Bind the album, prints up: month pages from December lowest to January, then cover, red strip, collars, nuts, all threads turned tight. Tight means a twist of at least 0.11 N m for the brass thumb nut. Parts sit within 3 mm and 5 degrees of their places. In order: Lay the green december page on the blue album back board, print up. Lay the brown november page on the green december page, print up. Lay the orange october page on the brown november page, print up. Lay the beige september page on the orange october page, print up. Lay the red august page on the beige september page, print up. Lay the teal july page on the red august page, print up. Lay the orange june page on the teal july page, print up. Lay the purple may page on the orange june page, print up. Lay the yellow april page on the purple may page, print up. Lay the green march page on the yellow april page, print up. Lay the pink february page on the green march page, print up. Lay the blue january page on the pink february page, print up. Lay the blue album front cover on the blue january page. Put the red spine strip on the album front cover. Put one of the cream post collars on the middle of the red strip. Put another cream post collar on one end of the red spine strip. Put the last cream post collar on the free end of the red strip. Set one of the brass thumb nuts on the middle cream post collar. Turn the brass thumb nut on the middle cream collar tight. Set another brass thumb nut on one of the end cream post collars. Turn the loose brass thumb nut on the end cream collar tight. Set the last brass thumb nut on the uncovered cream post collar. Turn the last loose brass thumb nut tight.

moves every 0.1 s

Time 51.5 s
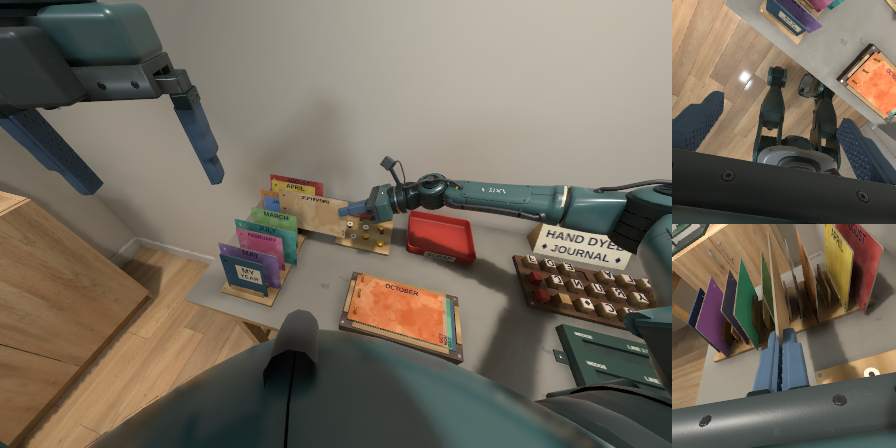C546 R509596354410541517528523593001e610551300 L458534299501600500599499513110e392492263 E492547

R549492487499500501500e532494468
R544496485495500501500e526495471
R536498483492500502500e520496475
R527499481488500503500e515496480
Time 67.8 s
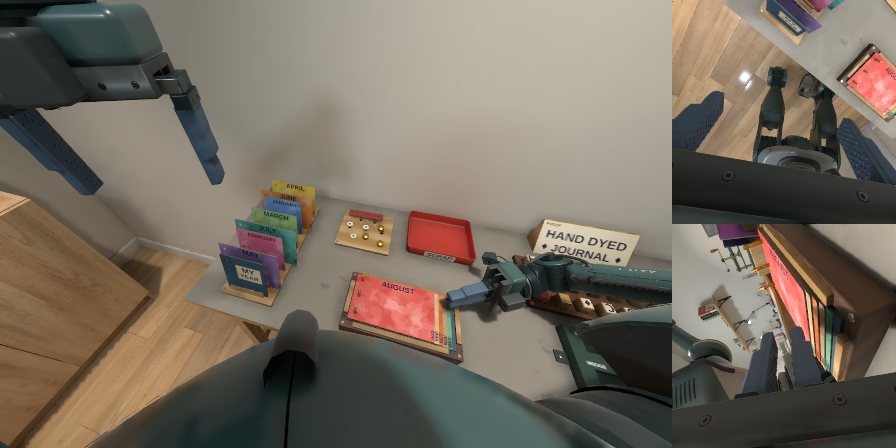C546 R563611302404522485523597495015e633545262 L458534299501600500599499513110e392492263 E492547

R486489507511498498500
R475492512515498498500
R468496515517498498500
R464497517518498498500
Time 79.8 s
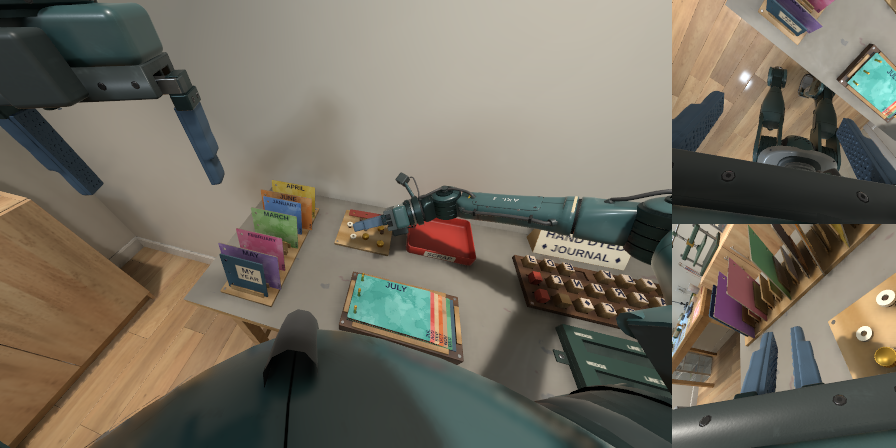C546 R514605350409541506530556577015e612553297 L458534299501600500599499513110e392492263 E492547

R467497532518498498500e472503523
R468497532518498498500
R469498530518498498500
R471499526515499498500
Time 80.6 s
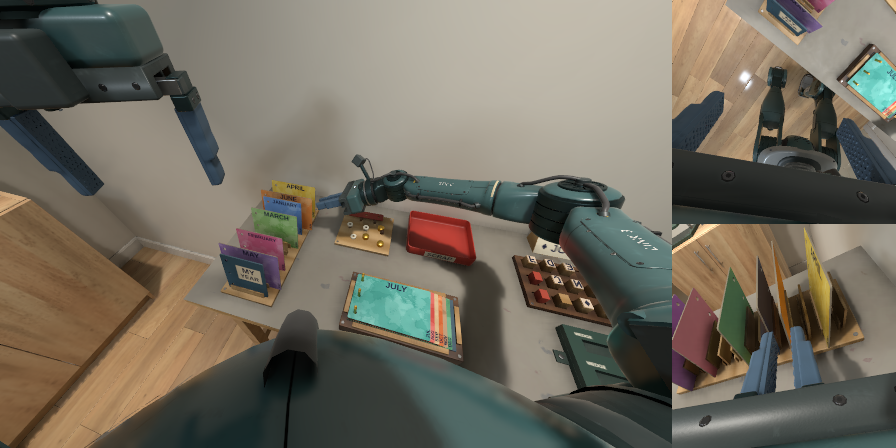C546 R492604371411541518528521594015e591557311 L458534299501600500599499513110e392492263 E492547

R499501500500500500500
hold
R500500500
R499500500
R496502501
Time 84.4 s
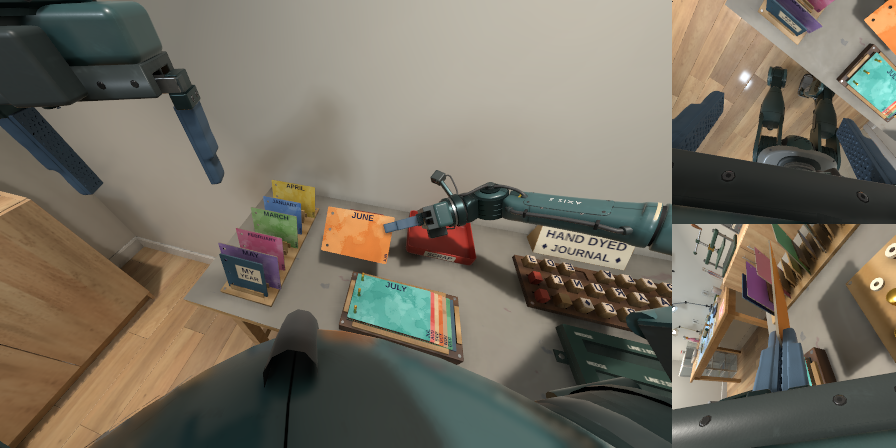C546 R533594336406535499526572564001e625546282 L458534299501600500599499513110e392492263 E492547

R515494473481502504500
R515499473481502504500
R515503473481501504500
R515508473481501504500
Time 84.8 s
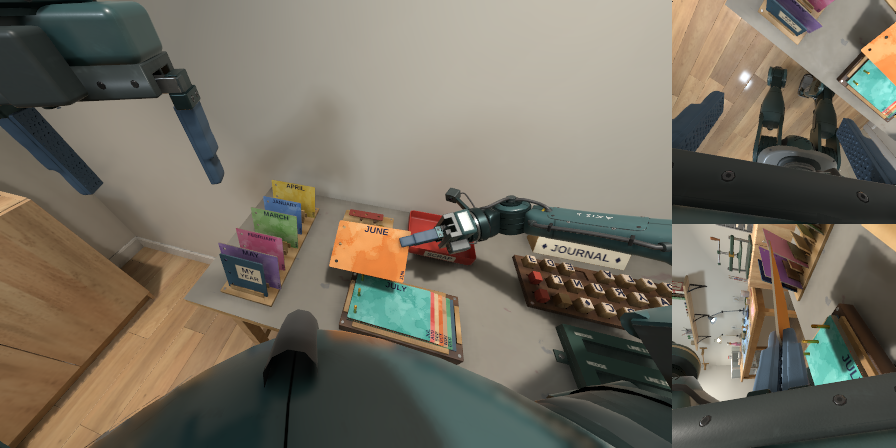C546 R539593324404528492522589540001e629545274 L458534299501600500599499513110e392492263 E492547

R515511474481501503500
R515512473481501504500
R514512474481501504500
R513512476483501503500
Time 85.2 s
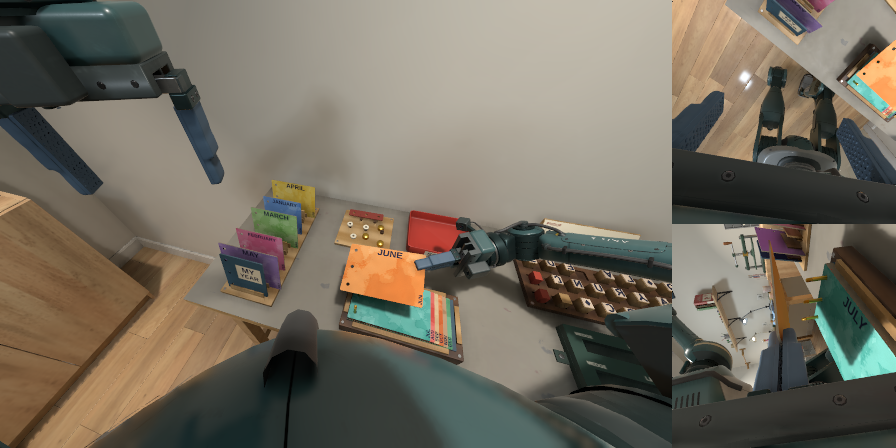C546 R545598312403519487517598512001e631545268 L458534299501600500599499513110e392492263 E492547

R512512479485501503500
R508511486490501502500
R504511493495500501500
R501508497498499500500
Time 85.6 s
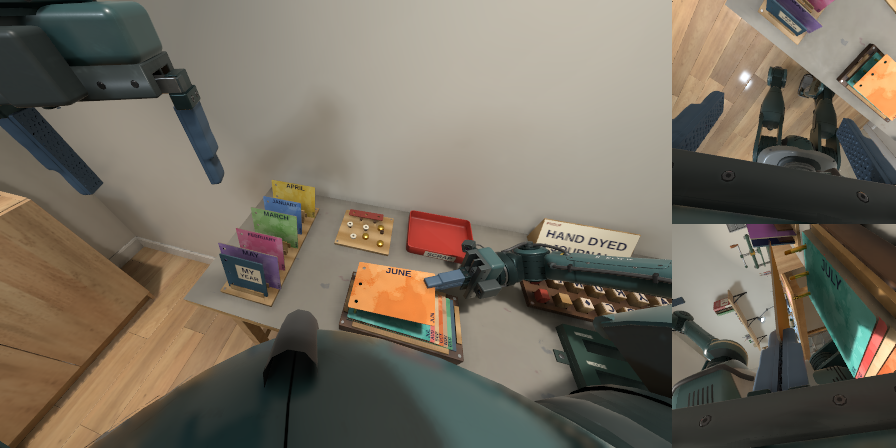C546 R549603306402513486514599496001e632546267 L458534299501600500599499513110e392492263 E492547

R500505499
R500502500
hold
hold
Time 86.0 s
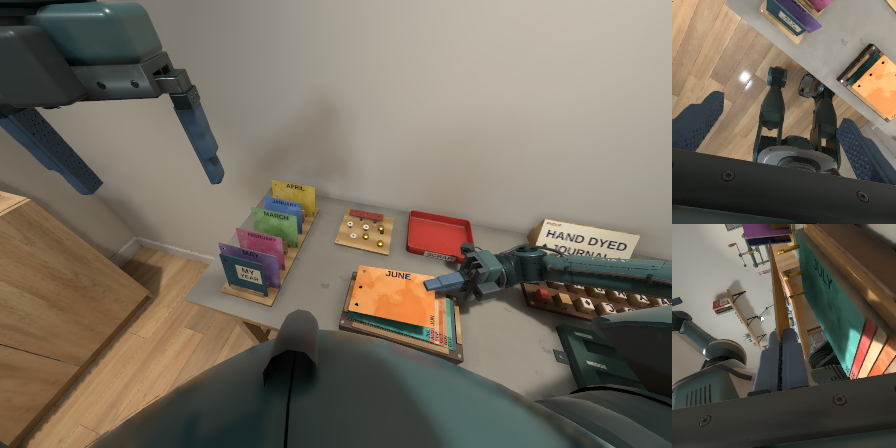C546 R549604306402514485514599496001e632546267 L458534299501600500599499513110e392492263 E492547

R499502500
R499504500
R500506500
R500507500
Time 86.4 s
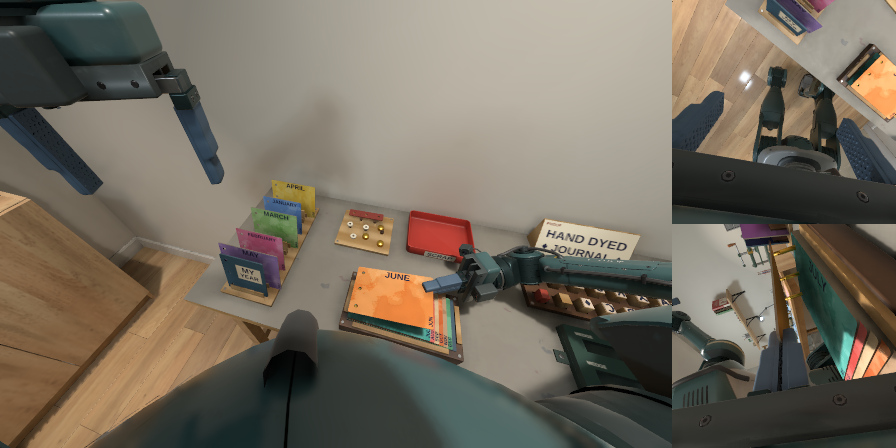C546 R549606306402514485514599496001e631547268 L458534299501600500599499513110e392492263 E492547

R500507500
R500507500
R499506501499500497500e499497504
R499505501498500494500
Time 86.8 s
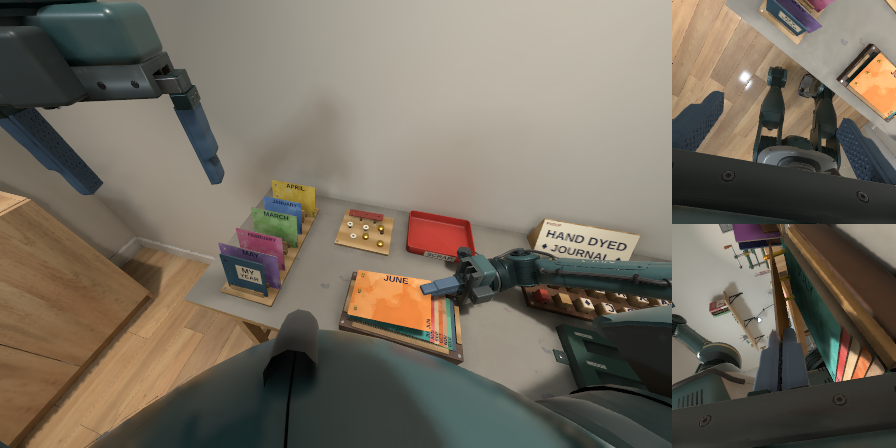C546 R548609306402516485517598495001e630548270 L458534299501600500599499513110e392492263 E492547

R499502501498500494500
R499502500499500495500
hold
R500500500500500499500
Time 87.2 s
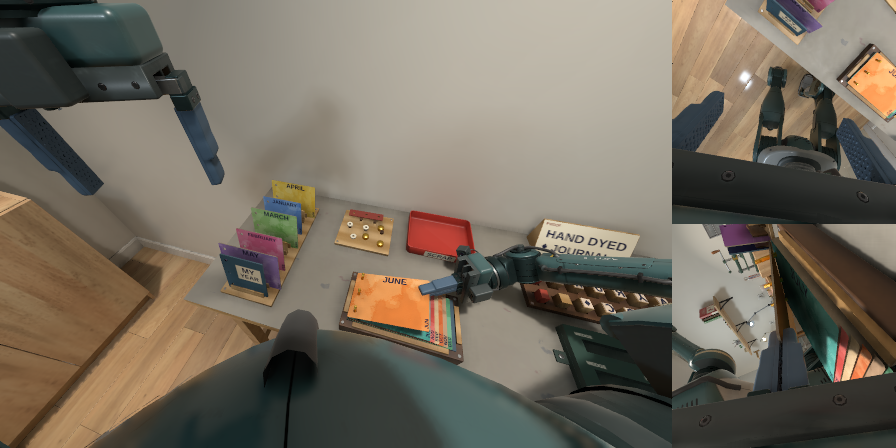C546 R548610306404522485523597493001e631547269 L458534299501600500599499513110e392492263 E492547

hold
hold
R500500500500500500514
hold
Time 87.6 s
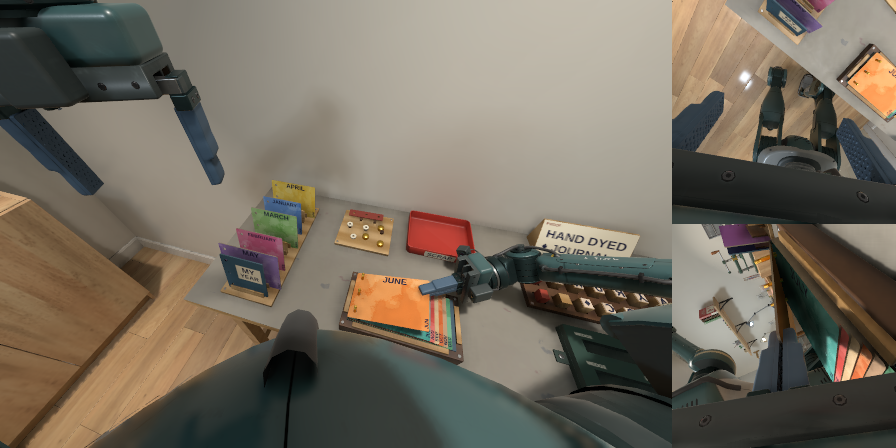C546 R548610306404522485523597493006e631547269 L458534299501600500599499513110e392492263 E492547

hold
hold
hold
R502503500
R505505499
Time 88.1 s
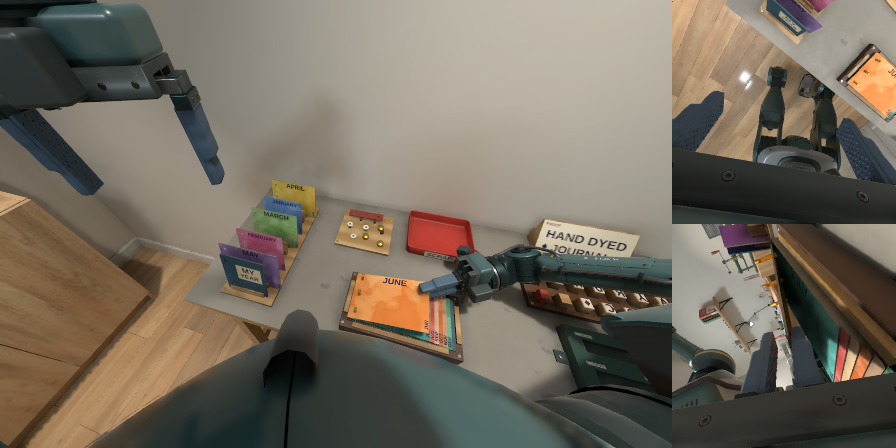C546 R548610306404522485523597493015e631547269 L458534299501600500599499513110e392492263 E492547

R511508497499500499500
R517509495
R521503493500500500500
R521496494501500501500
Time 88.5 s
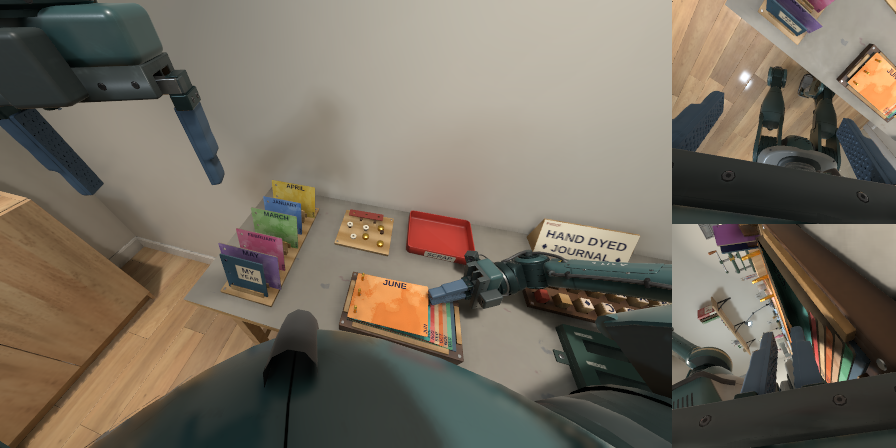C546 R555613304404522485524597493015e632546267 L458534299501600500599499513110e392492263 E492547

R512488497503500500500
R501483499506499499500
R487484502511498499500
R475488505515498499500
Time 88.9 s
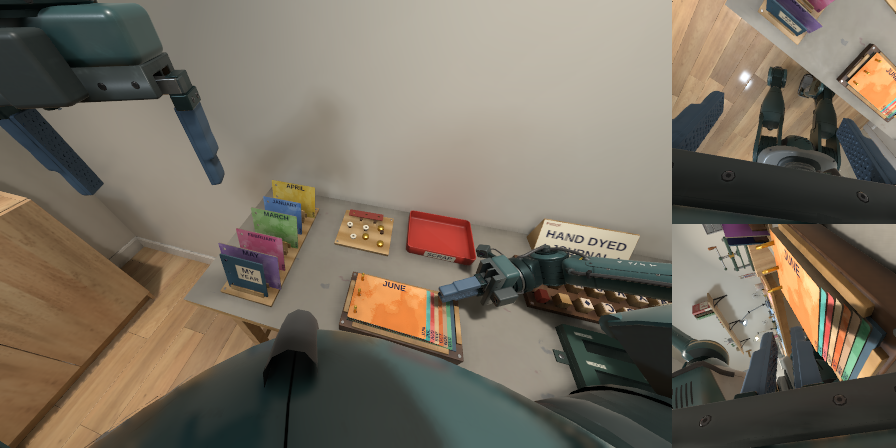C546 R556607303404525486525597502015e633543262 L458534299501600500599499513110e392492263 E492547

R467492507517498498500
R463495507518498498500
R462497507518498498500
R461498508518498498500
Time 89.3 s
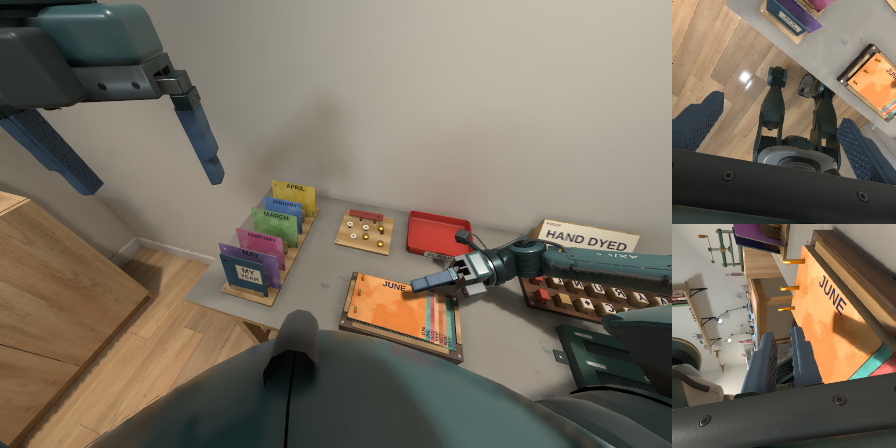C546 R540605307405531490527592528015e632544266 L458534299501600500599499513110e392492263 E492547

R461498508518498498500
R460498508518498497500
R461499508518498497500e489504525
R461498509518498498500
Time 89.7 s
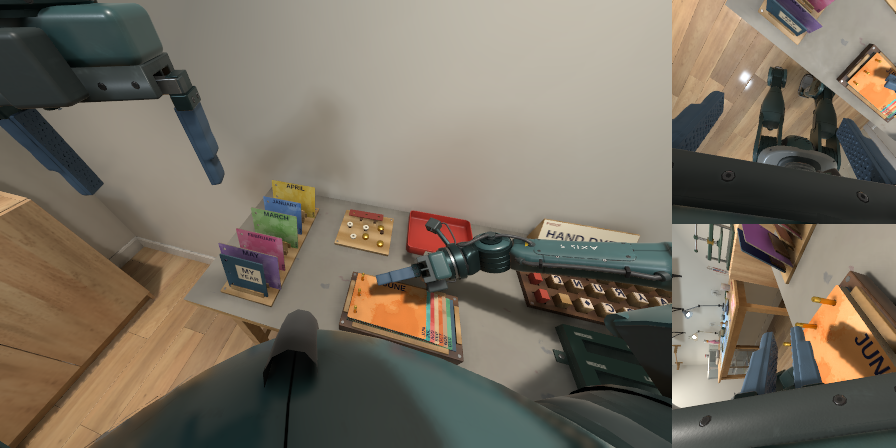C546 R523604310407537496529580553015e628547276 L458534299501600500599499513110e392492263 E492547

R462498509518498498500
R461498508519498498500
R462499508519498498500
R462499508518498498500
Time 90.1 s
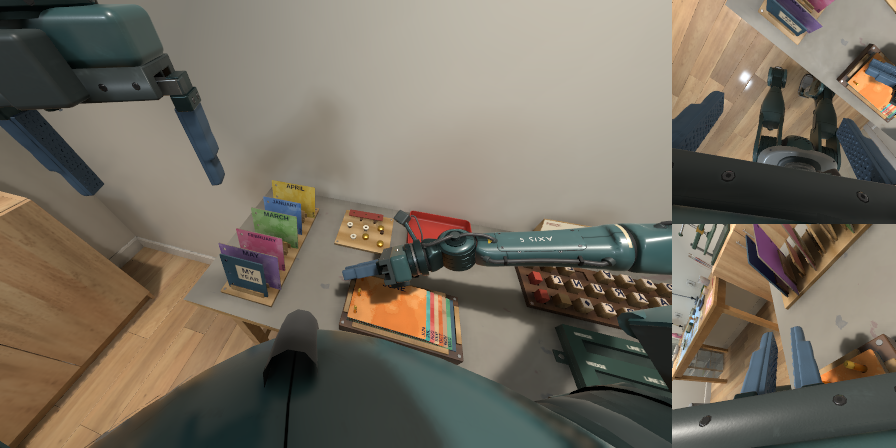C546 R506604314408540504530561574015e620550289 L458534299501600500599499513110e392492263 E492547

R462499508518498498500
R462499508518498497500
R463499509518498497500
R464499509517498498500
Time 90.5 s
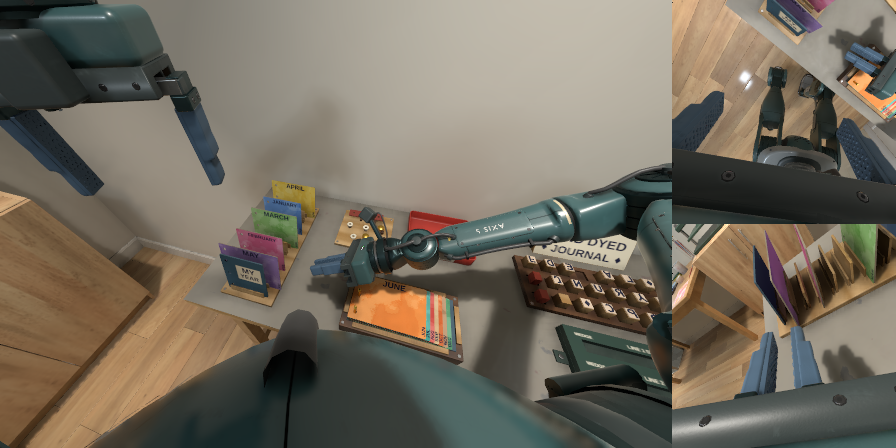C546 R489603318410542512529537588015e605546305 L458534299501600500599499513110e392492263 E492547

R467501507514499498500
R472503506511499498500
R480503505507500499500
R488503502503500500500
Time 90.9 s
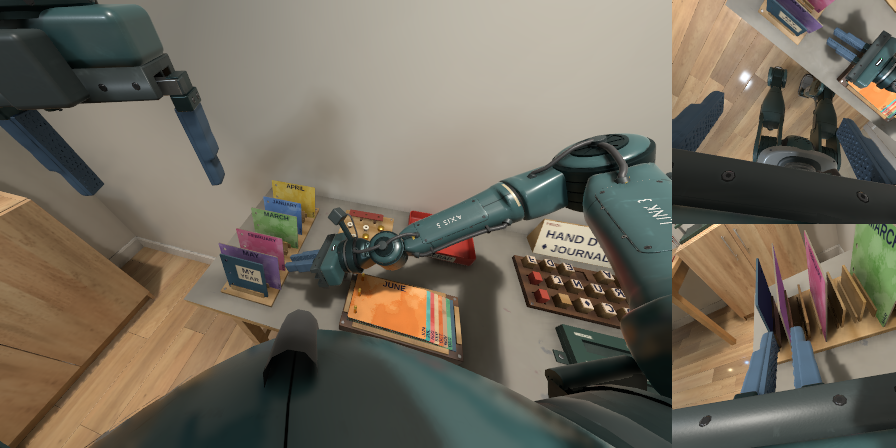C546 R477604321411541517528521594015e590542314 L458534299501600500599499513110e392492263 E492547

R495502501
hold
hold
hold
